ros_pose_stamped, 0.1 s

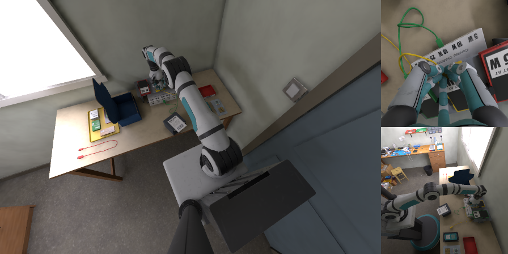R 746 44 972, -13 -1 -99, 99 6 -13, 13, tips 0 -14 145, 12 -5 144, 12 8 144, -11 10 144, -12 -5 144. Base. Camera 0 159 1692, 41 -21 -89, -44 -90 0
pose: {position: {x: 0.7462, y: 0.0443, z: 0.9717}, orientation: {x: -0.684, y: -0.727, z: 0.049, w: 0.046}}
gripper: {position: 0.0128}
thumb: {thumb_x: 0.0000, thumb_y: -0.0141, thumb_z: 0.1449}
index: {index_x: 0.0117, index_y: -0.0053, index_z: 0.1441}
middle: {middle_x: 0.0117, middle_y: 0.0082, middle_z: 0.1438}
ring: {ring_x: -0.0111, ring_y: 0.0097, ring_z: 0.1444}
little: {little_x: -0.0120, little_y: -0.0046, little_z: 0.1438}
base: {forward: 0.0000, left: 0.0000, turn_left: 0.000}

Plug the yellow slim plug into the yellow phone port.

pose: {position: {x: 0.7423, y: 0.0434, z: 0.9694}, orientation: {x: -0.671, y: -0.739, z: 0.050, w: 0.045}}
gripper: {position: 0.0314}
thumb: {thumb_x: 0.0000, thumb_y: -0.0251, thumb_z: 0.1469}
index: {index_x: 0.0237, index_y: -0.0073, index_z: 0.1471}
middle: {middle_x: 0.0157, middle_y: 0.0192, middle_z: 0.1468}
ring: {ring_x: -0.0151, ring_y: 0.0197, ring_z: 0.1464}
little: {little_x: -0.0240, little_y: -0.0076, little_z: 0.1468}
base: {forward: 0.0001, left: 0.0000, turn_left: 0.000}
